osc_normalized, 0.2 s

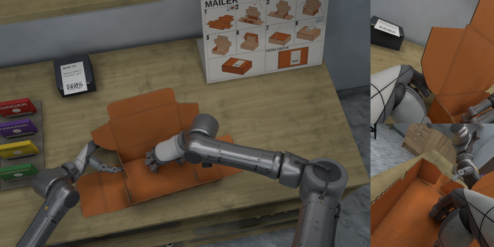R 590 -97 18, 2 1 -100, 1 100 1, 66, tips 12 10 134, 25 91 135, 6 92 135, -11 94 131. L 642 51 49, -13 -87 -48, -99 9 11, 70, tips 12 -8 133, 25 -93 135, 7 -94 135, -11 -94 132. Base. Camera 162 -68 1298, 40 -8 -91, -20 -98 0

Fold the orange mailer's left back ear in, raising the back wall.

[0.000, 0.000, 0.000, 0.000, 0.000, 0.000, -0.30, 0.000, 0.000, 0.000, 0.000, 0.000, 0.000, 0.000, 0.000, 0.000, 0.000, 0.000, 0.000, 0.000, -0.005, 0.003, -0.008, -0.001, -0.001, -0.35, -0.002, 0.002, 0.006, 0.000, 0.000, 0.000, 0.000, 0.000, 0.000, 0.000, 0.000, 0.000, 0.000, 0.000, 0.000]
